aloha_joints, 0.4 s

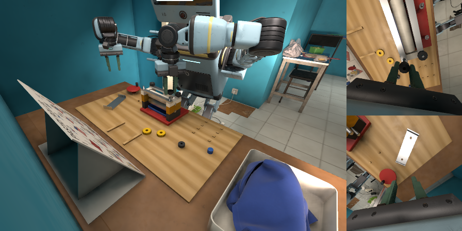R joints 142 71 -81 125 -71 106 7, 399 -327 181, 0 0 -100, 77 -64 0, 39. L joints 154 25 -100 104 -65 87 124, 470 76 178, 0 1 -100, -75 66 1, 27. Torso joints 265. Base. Camera 1002 401 470, -72 -42 -55, -51 86 2
[2.682, 0.438, -1.745, 1.808, -1.134, 1.519, 2.170, 0.24, 2.479, 1.241, -1.413, 2.182, -1.238, 1.857, 0.117, 0.35, 0.265, 0.000, 0.000, 0.000]

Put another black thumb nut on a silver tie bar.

[2.678, 0.430, -1.747, 1.810, -1.136, 1.511, 2.189, 0.10, 2.479, 1.240, -1.414, 2.182, -1.240, 1.857, 0.121, 0.35, 0.265, 0.000, 0.000, 0.000]
